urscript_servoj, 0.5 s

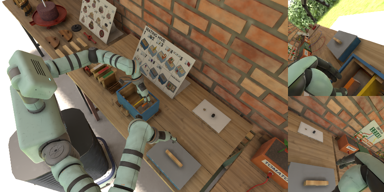R joints 103 98 -78 125 -133 95 -134, 476 -338 256, 0 0 -100, 92 -38 0, 81, tips 13 -10 103, 18 89 104, 3 90 105. L joints 84 30 -51 85 106 -82 13, 524 -60 169, 2 0 -100, -22 98 -1, 21, tips 13 -24 104, 18 -55 105, 4 -60 105. Torso joints 213. Base. Camera 277 -548 1071, 24 47 -85, 89 -46 0
servoj([1.8042, 1.7180, -1.3596, 2.1747, -2.3166, 1.6528, -2.3352]) # right
rq_move(0) # right
set_thumb([0.013, -0.010, 0.103]) # right
set_index([0.018, 0.089, 0.104]) # right
set_middle([0.003, 0.090, 0.105]) # right
servoj([1.4608, 0.5278, -0.8983, 1.4912, 1.8555, -1.4370, 0.2240]) # left
rq_move(188) # left
set_thumb([0.013, -0.024, 0.104]) # left
set_index([0.018, -0.055, 0.105]) # left
set_middle([0.004, -0.060, 0.105]) # left
set_torso([0.213])
set_base([0.000, 0.000, 0.0000])

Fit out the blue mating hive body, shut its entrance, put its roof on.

servoj([1.8037, 1.7185, -1.3597, 2.1740, -2.3160, 1.6517, -2.3359]) # right
servoj([1.3330, 0.8477, -0.8210, 1.8058, 1.9888, -1.4719, 0.2442]) # left
rq_move(194) # left
set_index([0.018, -0.056, 0.105]) # left
set_middle([0.004, -0.056, 0.105]) # left
set_base([0.000, 0.000, 0.0001])
